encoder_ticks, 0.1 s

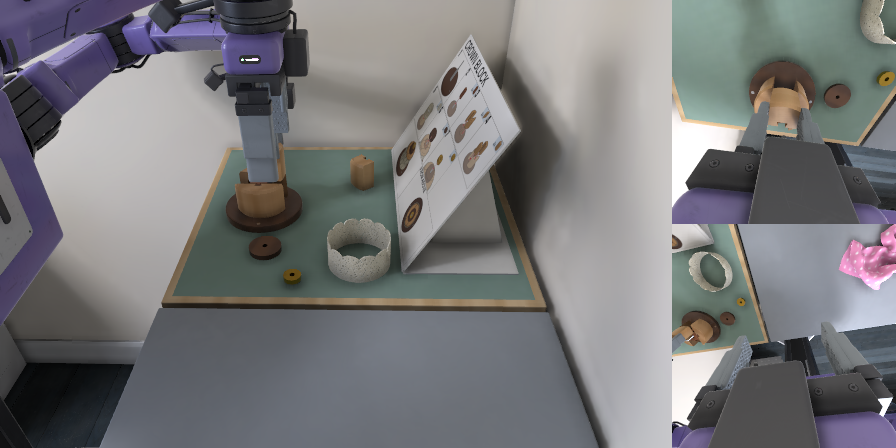R joints 140 1 62 61 104 120 -170, 489 16 343, 0 0 -100, 0 -100 0, 94. L joints 120 83 71 114 -40 -123 72, 427 387 143, 0 0 -100, -3 -100 0, 39. Torso joints 657. Base. Camera 582 -494 614, -4 80 -59, 100 3 -3
3643,2064,2759,2746,3229,3411,112,94,3414,2995,2861,3346,1592,653,2864,39,657,0,0,2048

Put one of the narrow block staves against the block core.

3643,2064,2759,2746,3229,3411,113,94,3412,2994,2861,3344,1588,659,2858,28,657,0,0,2048
